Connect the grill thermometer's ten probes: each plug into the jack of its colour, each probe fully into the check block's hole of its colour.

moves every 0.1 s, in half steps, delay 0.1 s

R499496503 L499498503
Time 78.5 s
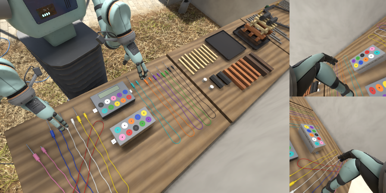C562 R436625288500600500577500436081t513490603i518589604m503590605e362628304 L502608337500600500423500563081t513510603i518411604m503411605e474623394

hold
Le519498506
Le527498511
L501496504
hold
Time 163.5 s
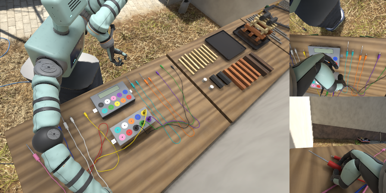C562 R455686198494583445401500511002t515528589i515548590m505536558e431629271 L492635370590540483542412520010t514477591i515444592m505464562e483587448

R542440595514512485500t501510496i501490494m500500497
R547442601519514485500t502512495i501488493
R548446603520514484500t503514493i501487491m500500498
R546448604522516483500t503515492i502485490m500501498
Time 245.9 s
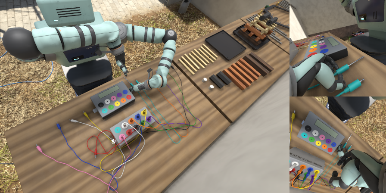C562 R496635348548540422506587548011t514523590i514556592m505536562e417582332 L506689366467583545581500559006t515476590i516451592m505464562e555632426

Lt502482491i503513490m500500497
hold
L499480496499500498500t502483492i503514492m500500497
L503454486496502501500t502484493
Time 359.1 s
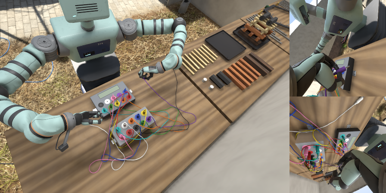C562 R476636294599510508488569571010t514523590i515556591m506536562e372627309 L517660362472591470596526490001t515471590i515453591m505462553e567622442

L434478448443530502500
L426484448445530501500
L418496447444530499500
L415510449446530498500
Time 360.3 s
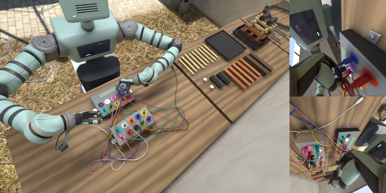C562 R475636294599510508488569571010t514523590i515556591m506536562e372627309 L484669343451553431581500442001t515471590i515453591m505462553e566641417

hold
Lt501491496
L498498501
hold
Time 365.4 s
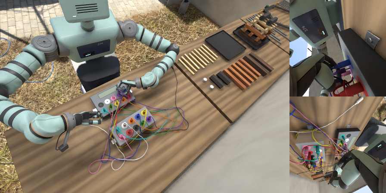C562 R476637294599510508488569571010t514523590i515556591m506536562e372627309 L484671343442544432580517442001t512471591i516453592m505462553e565651420

L499498503
Lt504489494i502511494
Lt504490495i502509495
Lt504489495i502510494
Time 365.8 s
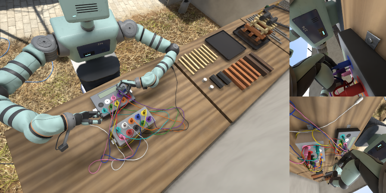C562 R475636294599510508488569571010t514523590i515556591m506536562e372627309 L484671343442544432580517442001t512471591i516453592m505462553e565651420

Lt503487493i501512492
Lt504485492i502514491
Lt504483491i503515490
L498496501t504482489i503517488
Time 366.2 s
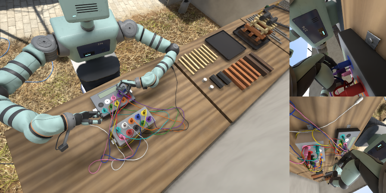C562 R475636294599510508488569571010t514523590i515556591m506536562e372627309 L484671343442544432580517442001t512471591i516453592m505462553e565651420

L498488501t505481488i504518487
L499484503498500504500i504517488
L500490500496500508500t504485492i503514491
L500498500494500509500t503490495i502510495m500500499
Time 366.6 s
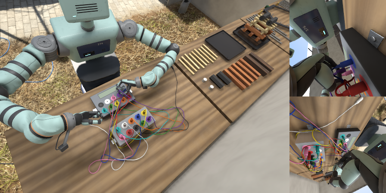C562 R475636294599510508488569571010t514523590i515556591m506536562e372627309 L484669343441543432580518442001t513471591i516454592m505462553e565651420

Li502509495
hold
hold
hold
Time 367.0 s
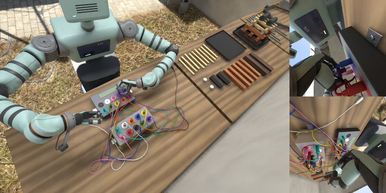C562 R475636294599510508488569571010t514523590i515556591m506536562e372627309 L484669343439539431579519442001t514471591i518453592m505462552e565654421

hold
hold
hold
hold
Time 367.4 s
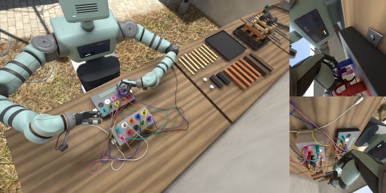C562 R475636294599510508488569571010t514523590i515556591m506536562e372627309 L484669343439539431579519442001t513471591i519454592m505462552e565654421

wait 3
L499500503
L499504503
L498506501
L498506501t503489495i499510494m500500501
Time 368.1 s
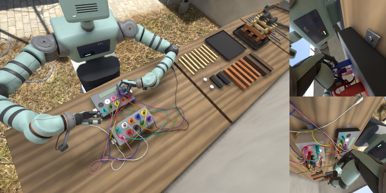C562 R475636294599510508488569571010t514523590i515556591m506536562e372627309 L484670343440539431579519442001t513471591i519454592m505462552e565654421

L498506501t503487493i499512492
Lt504485492i501514491
L500502500t505483491i504515490
Lt505482489i504517488
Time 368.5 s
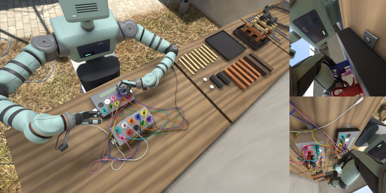C562 R475636294599510508488569571010t514523590i515556591m506536562e372627309 L484671343440539431579519442001t511471591i515453592m505462553e565654421

Lt505481488i504518487
L500498500
L498490501498500501500
L498484501t506481489
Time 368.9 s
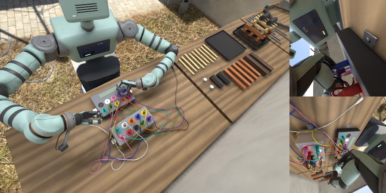C562 R475637294599510508488569571010t514523590i515556591m506536562e372627309 L484671343440539431579519442000t511471590i516454592m505462553e565654421

L498488501497500502500
L498494501496500505500t505485492i503514491
Lt504490495i502510494m500500499
Li502509495
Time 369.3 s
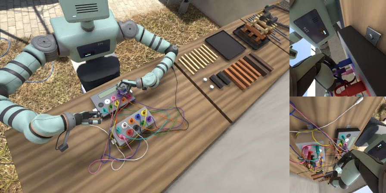C562 R475636294599510508488569571010t514523590i515556591m506536562e372627309 L484669343439537430579520442001t512471591i515454592m505462553e565655421

Lt503490495
hold
hold
hold
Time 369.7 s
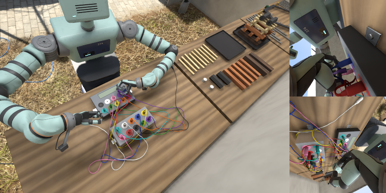C562 R475636294599510508488569571010t514523590i515556591m506536562e372627309 L484669343439537430579520442000t513471591i521454592m505462552e565655422

hold
hold
hold
hold
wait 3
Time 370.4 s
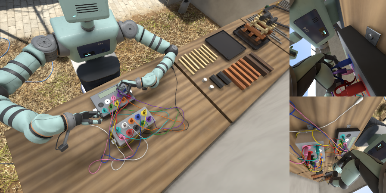C562 R475636294599510508488569571010t514523590i515556591m506536562e372627309 L484669343439537430579520442000t513471591i521455592m505462552e565655422

L499498503504502502500
L499498503509500503500
L498496501512500504500
L500496500511500505500
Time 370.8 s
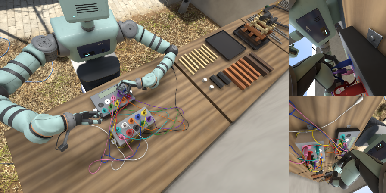C562 R475636294599510508488569571010t514523590i515556591m506536562e372627309 L484669343438539432578524443000t512471591i521455592m505462552e565655421

L501498502512500507500
L501500502511500505500
L501500502507500503500
L498500501t503489495m500500501
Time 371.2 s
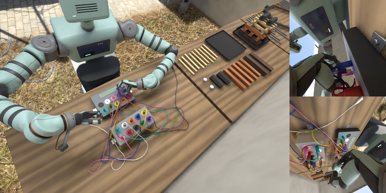C562 R475636294599510508488569571010t514523590i515556591m506536562e372627309 L484670343437542435577531445000t512471591i521455592m505462552e565655421

L498502501t504487494i497510494
L500504500t504486492i497512492
L501506502t505484491i499514491
L499506503t505482489i503517488
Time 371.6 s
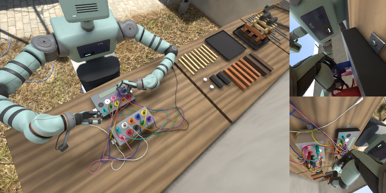C562 R475636294599510508488569571010t514523590i515556591m506536562e372627309 L484670343437542435577531445000t512471591i515453593m505462553e565656421

L498504501t505481488i504519487
Lt506481488
L500498500i504519486
hold
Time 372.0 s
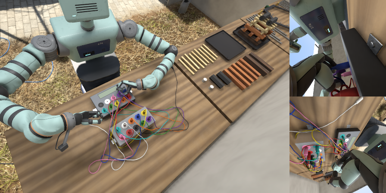C562 R475636294599510508488569571010t514523590i515556591m506536562e372627309 L484671343437543435578531445000t511471591i516453593m505462553e564656421

hold
L498498501
hold
hold
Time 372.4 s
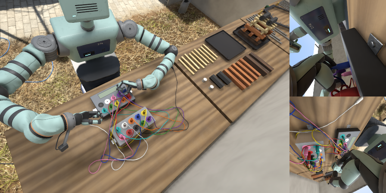C562 R475636294599510508488569571010t514523590i515556591m506536562e372627309 L484671343437543435578531445000t512471591i516453593m505462553e565656421

L498490501494500499500
L497484502487500495500
L497488502476502490500t505482489i504517488
L497498502469502487500t504486493i503513492m500500499
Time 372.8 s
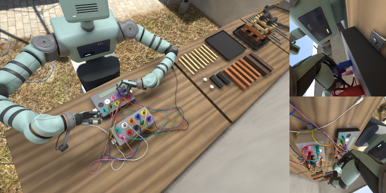C562 R475636294599510508488569571010t514523590i515556591m506536562e372627309 L484669343438540432578525443000t513471591i516454593m505462553e565655421

L498500501480500492500t503490495i502510494
hold
hold
Lm500500501
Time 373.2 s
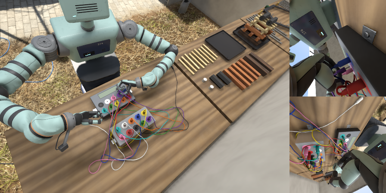C562 R475636294599510508488569571010t514523590i515556591m506536562e372627309 L484669343440534428579514441001t513472591i515454593m505462552e565655422

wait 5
L499498503
L502500503
L502502503
L499504503
L499506503
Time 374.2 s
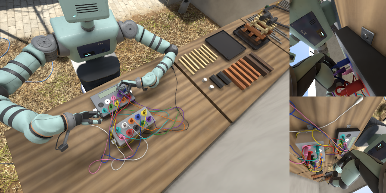C562 R475636294599510508488569571010t514523590i515556591m506536562e372627309 L484670343440534428579514441001t513472591i515454593m505462553e565655422

L499506503
L498504501t503488494i502511493
Lt503486493i502513492
Lt504485492i503514491
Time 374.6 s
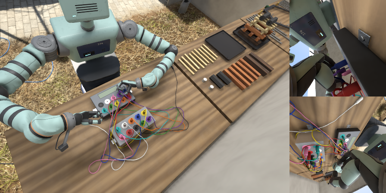C562 R475636294599510508488569571010t514523590i515556591m506536562e372627309 L484671343440534428579514441001t513471591i516453593m505462553e565656422

Lt504483490i502516489
Lt504482489i503517487
Lt505480488i504518486
hold
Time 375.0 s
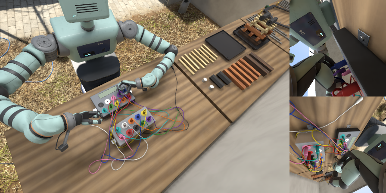C562 R475636294599510508488569571010t514523590i515556591m506536562e372627309 L484671343440535428579514441001t513471591i516453593m505462553e565656422

L498500501497502495500t506476483i506522481
L497500499492502488500t506475482i506523480
L499502498491500487500
L501504497490500490500t506475482
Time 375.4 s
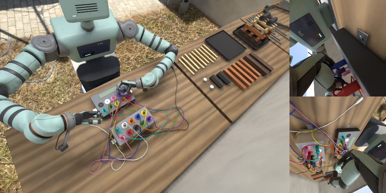C562 R475636294599510508488569571010t514523590i515556591m506536562e372627309 L484672343441535427579509440000t513471591i515453593m505462553e565655422

L502506499493500493500
L502510499497500495500
L503512498
L504514499
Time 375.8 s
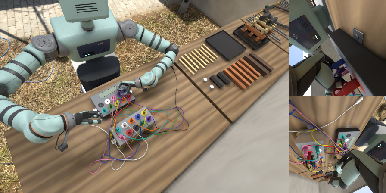C562 R475636294599509508488569571010t514523590i515556591m506536562e372627309 L484673343443535426580501439000t513470590i515453593m505462553e565654422

L504516499
L505518497
L503514498
hold
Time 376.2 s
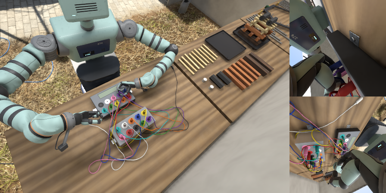C562 R475636294599509508488569571010t514523590i515556591m506536562e372627308 L484675343443535426580501439000t512470590i515453593m505462553e565655422

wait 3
L502512496
hold
L503514493
hold
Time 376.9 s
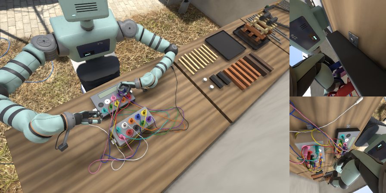C562 R475636294599509508488569571010t514523590i515556591m506536562e372627308 L484675343443535426580501439000t511469590i515452593m505462553e565655422

L503514493
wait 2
L501506497t508477484
L498498501t507483490i504519486m500501502
L499498503t505495498i501505495m500500505
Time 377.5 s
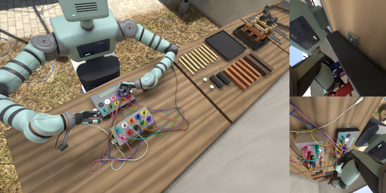C562 R475636294599509508488569571010t514523590i515556591m506536562e372627308 L484675343443535426580501440000t510469590i515452593m505462553e565655422

L498498501t504505501i500495498m500502507
L496490498t503507501i499493499m500501507
L495480496t503507501i499493499m500501504
L496482498t502506500i499496500m500499503
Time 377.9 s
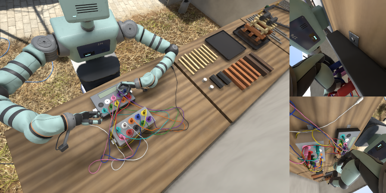C562 R476636294599510508488569571010t514523590i515556591m506536562e372627308 L484674343443535426580501440004t514472590i515448591m505464559e565654422

L498492501500502500500i500499500
Lt501503500
hold
Lt499500500i500502500
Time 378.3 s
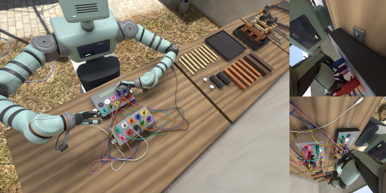C562 R475636294599510508488569571010t514523590i515556591m506536562e372627309 L484672342443535426579501439011t516478590i515445591m505463562e565653421

Lt498496500i500505500
hold
Lt499496500i501505500
Li501505500
Lt500498500i501505500
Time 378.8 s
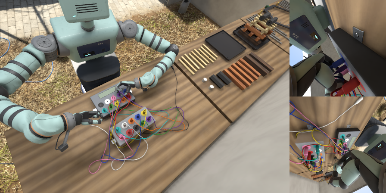C562 R475636294599510508488569571010t514523590i515556591m506536562e372627309 L484672342443535426579501439005t515474590i515449591m505463562e565653421

Lt500498500i500499500
Lt500502500i500501499
Lt501492495i502510494m500500499
Lt502483490i504519488m500500497
Lt503477485i505523482
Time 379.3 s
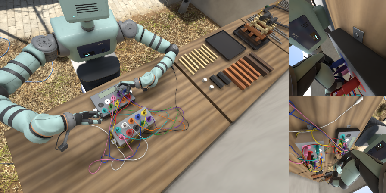C562 R475636294599510508488569571010t514523590i515556591m506536562e372627309 L484672342443535426579501439003t515472590i516451592m505463562e565653421

Lm500500497
Li505521484m500500497
L504506502t504480486
L504510502i505520485m500500497
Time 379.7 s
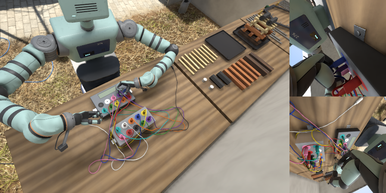C562 R475636294599509508488569571010t514523590i515556591m506536562e372627309 L483672342443535426579501439000t515468588i516456590m506463558e565653420

L505514504t504480487
L507518503
L507522503500498500500t504480486i505521484m500500498
L507526503
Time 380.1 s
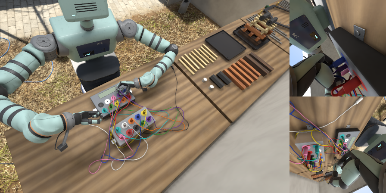C562 R475636294599509508488570571010t514523590i515556591m506536562e372627309 L483672342442535426579501439000t514467589i516455590m506463556e565653420

L508528502
L508526502t507479486i506523481m500499498
Lt510482489i506523478
L507516510t511482490
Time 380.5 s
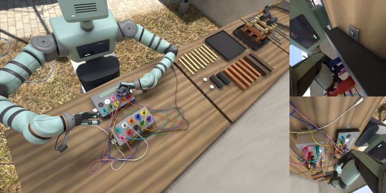C562 R475637293599509508488569571010t514523590i515556591m506536562e372627308 L484674341443536426580501440000t507463585i516458593m506462552e565654420

hold
hold
Lt512481488i506519478
hold
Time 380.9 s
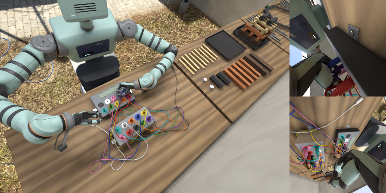C562 R475636294599509508488569571010t514523590i515556591m506536562e372627308 L483674340443536426580501440000t507461586i517462591m506461550e565655420

Lt512482487
Li505516480m500500502
L510508508t510488491i504513486m500502503
L505500504500500500500t508500498i501500495m500500505
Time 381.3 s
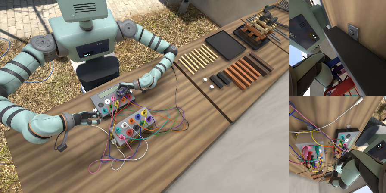C562 R475636294599509508488569571010t514523590i515556591m506536562e372627308 L483674340443535426580500440000t507457587i517465590m506462550e565655420

L505496504t504513503i498486501m499502508
Lt507517503i498482501m499502512
L504492507t508518503i498483500m499502512
L503484508t509514501i499488499m500500510
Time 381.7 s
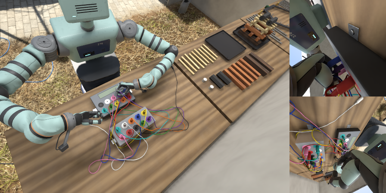C562 R476636294599510508488569571010t514523590i515556591m506536562e372627308 L483674340444535425580500440000t508466590i515454592m505463554e565654419

L502478506t505510501i499495500m500498507
L500478507t504506500i500501500m500499503
L500484507t501503500i500504500m500500499
Lt500499499
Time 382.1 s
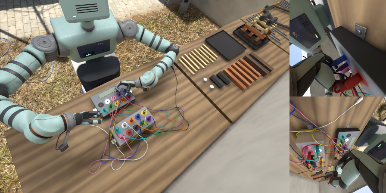C562 R475636294599509508488569571010t514523590i515556591m506536562e372627309 L484670342444536425580500440014t517480591i514443591m505463565e565652420

Lt497495499
Lt497494499
hold
Lt499497500
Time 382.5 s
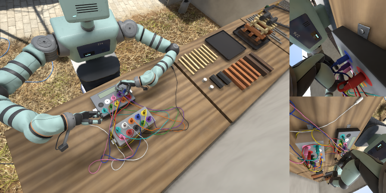C562 R475636294599510508488569571010t514523590i515556591m506536562e372627309 L484670342443535426580500440009t516477590i515447591m505464563e565652421

L499496503t499502501i500498501
R495502506508504504500 L502480506
R485506510520508511500 L508458512i500498500
R477510516534512518500 L534456528508496497500
